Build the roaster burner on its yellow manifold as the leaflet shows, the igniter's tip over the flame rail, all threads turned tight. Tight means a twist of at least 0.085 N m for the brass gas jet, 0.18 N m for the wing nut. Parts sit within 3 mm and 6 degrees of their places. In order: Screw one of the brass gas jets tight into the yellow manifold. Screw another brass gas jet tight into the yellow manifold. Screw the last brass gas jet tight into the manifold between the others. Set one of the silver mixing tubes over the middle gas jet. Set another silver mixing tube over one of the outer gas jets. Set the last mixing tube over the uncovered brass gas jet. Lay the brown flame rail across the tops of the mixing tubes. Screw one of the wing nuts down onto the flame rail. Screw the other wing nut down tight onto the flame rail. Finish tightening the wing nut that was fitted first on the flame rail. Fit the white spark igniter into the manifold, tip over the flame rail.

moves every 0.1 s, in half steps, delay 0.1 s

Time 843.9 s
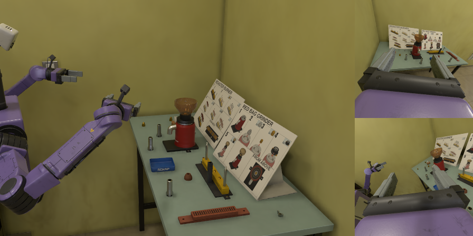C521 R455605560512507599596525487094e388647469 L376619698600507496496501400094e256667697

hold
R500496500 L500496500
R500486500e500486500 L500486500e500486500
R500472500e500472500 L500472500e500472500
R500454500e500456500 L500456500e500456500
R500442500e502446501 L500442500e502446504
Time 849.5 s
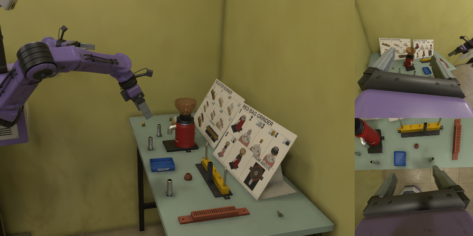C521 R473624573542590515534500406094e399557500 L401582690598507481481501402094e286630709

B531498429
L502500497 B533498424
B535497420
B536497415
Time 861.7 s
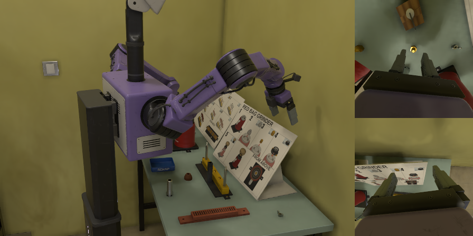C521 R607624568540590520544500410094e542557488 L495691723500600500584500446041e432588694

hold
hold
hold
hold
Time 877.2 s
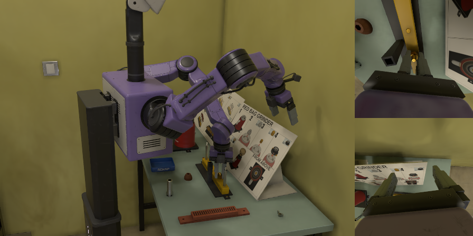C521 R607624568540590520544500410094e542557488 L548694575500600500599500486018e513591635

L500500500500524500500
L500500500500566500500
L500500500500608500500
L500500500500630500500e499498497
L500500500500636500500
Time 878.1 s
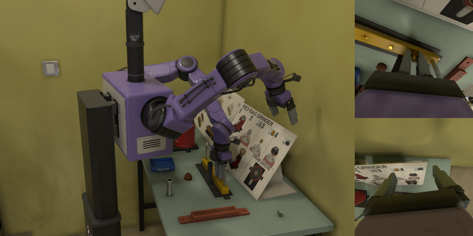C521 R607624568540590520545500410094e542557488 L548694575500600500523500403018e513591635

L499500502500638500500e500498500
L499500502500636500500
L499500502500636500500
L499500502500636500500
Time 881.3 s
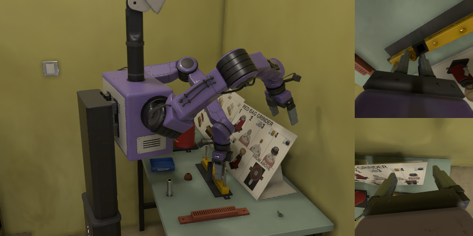C521 R607624568540590520545500410094e542556488 L548694575500600500527500596027e514592636

L499500502500368500500e498494499
L500500500500368500500
L500500500500366500500
L498500499500366500500
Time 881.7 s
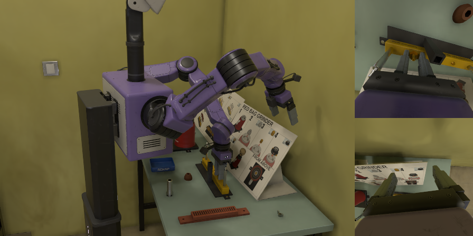C521 R607624568540590520545500410094e542557488 L548694576500600500452500588027e514592636

L498500499500366500500
L500500500500368500500
L500500500498366499500e499494497
L500500500501366498500
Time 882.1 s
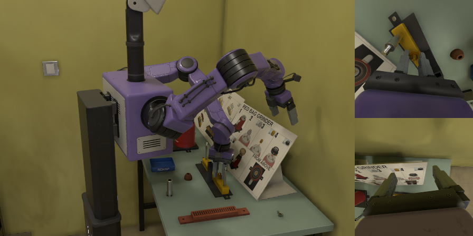C521 R607624568540590520545500410094e542557488 L548694575499600500404499528027e514592636

L499500502501366498500
L500500500500368500500
L500498500500368500500
L500498500500368500500
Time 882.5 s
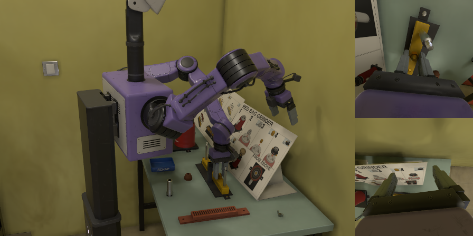C521 R607624568540590520545500410094e542557488 L548694575500600500412500452027e514592636

L499500502500366500500
L500500500501366498500
L500500500501366498500e499496497
L500500500500368500500
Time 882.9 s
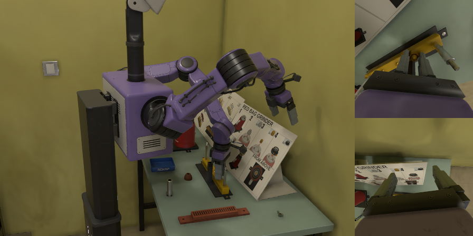C521 R607624568540590520545500410094e542557488 L548694576500600500472500404027e514592636

L500500500500368500500
L500500500500366500500e499496497
L500500500500366500500
L500500500500366500500
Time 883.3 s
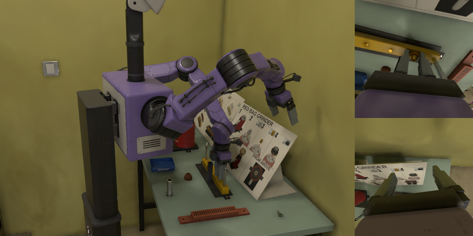C521 R607624568540590520545500410094e542557488 L548694576500600500548500412027e513591635

L498500499500368500500
L497500501500382500500
L499500502500408500500e501496496
L499502502500442500500
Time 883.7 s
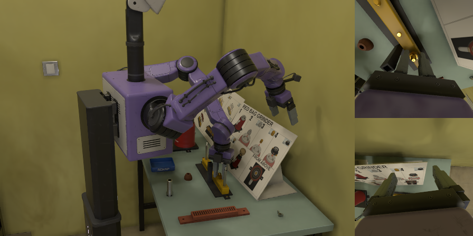C521 R607624568540590520545500410094e542557488 L548694575500600500595500468027e513591635

L500502500500470500500
hold
hold
hold
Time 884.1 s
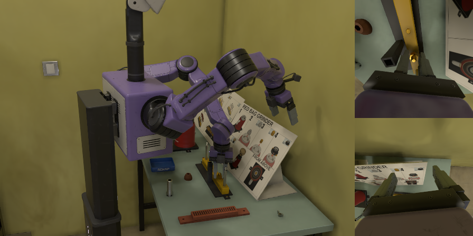C521 R607624568540590520545500410094e542556488 L548694576500600500599500487027e513591635

L500498500500502500473
hold
hold
hold
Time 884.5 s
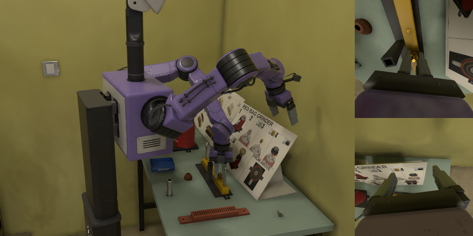C521 R607624568540590520545500410094e542556488 L548694576500600500599500486018e514591635

L500498500500506500500
L500498500500544500500
L500498500500588500500
L500498500500622500500
L500498500500634500500
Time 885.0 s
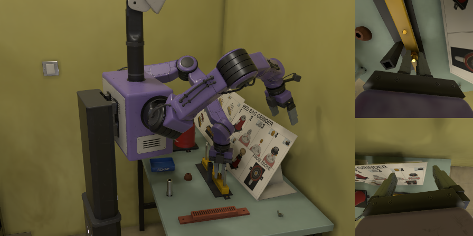C521 R607624568540590520545500410094e542556488 L548694576500600500591500457018e514591635

L500498500500636500500
L500498500500636500500e499498497
L500498500500636500500
L499498502500638500500
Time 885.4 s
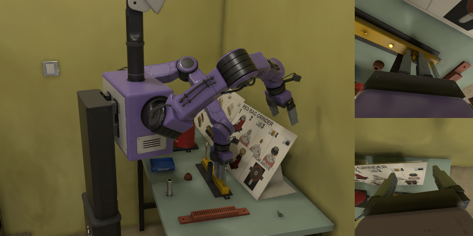C521 R607624568540590520545500410094e542557488 L548694575500600500533500406018e514592635

L499498502500638500500
L499498502500638500500
L499498502500636500500
L499498502500636500500e499494497
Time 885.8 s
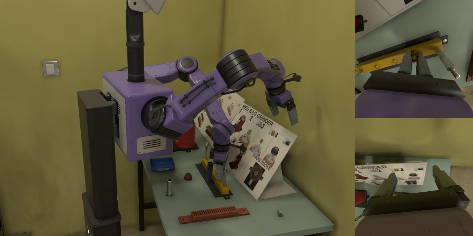C521 R607624568540590520545500410094e542557488 L548694575500600500454500411018e514592636

L499498502500636500500
L499498502500638500500
L499498502500638500500
L501498503500638500500
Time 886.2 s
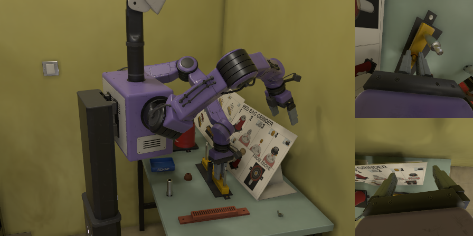C521 R607624568540590520544500410094e542557488 L548694575500600500404500471018e514592636

L501498503500636500500
L501498503500636500500
L501498503500636500500
L501498503500638500500e499494497
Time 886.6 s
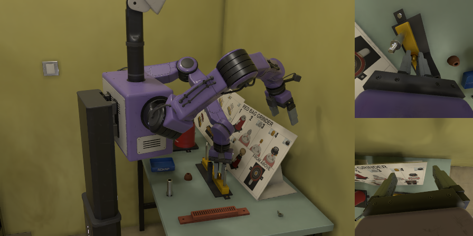C521 R607624568540590520545500410094e542557488 L548694575500600500413500549018e514593636

L501496503500638500500
L501496503500638500500
L502496501500636500500
L502496501500636500500
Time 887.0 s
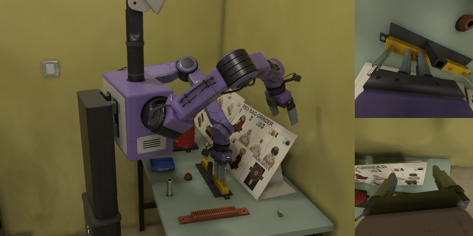C521 R607624568540590520544500410094e542556488 L548694575500600500475500597018e514592636

L502496501500636500500
L502496501500630500500
L502496501500592500500
L502496501500550500500
